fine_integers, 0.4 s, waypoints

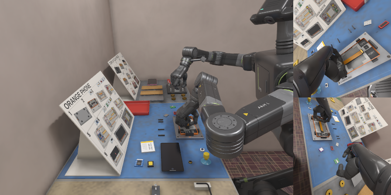R 479 -157 107, 0 1 -100, 55 84 1, 14, tips 17 26 106, 17 67 108, 6 43 74, -10 40 66, -22 39 60. L 420 124 26, -20 0 -98, -96 -19 20, 5, tips 18 -33 106, 18 -60 107, 6 -45 62, -10 -42 56, -22 -42 51. Base. Camera 399 875 470, 25 -90 -37, -97 -25 -5
47942,-15681,10722,8965,30091,135,1423,1743,2610,10627,1720,6721,10767,636,4345,7424,-963,3971,6600,-2155,3884,5969,41998,12374,2600,23174,-19107,-2425,465,1809,-3283,10619,1842,-5978,10749,644,-4518,6242,-1001,-4232,5599,-2193,-4216,5100,0,0,0

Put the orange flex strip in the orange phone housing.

47939,-15686,10705,8967,30093,137,1457,1735,2604,10627,1712,6670,10751,639,4356,7467,-968,3970,6607,-2093,3896,5980,42047,12350,2049,23154,-19110,-2368,0,1855,-3754,10344,1936,-5432,10481,648,-4446,6320,-1049,-4183,5650,-2158,-4216,5098,-2,2,2
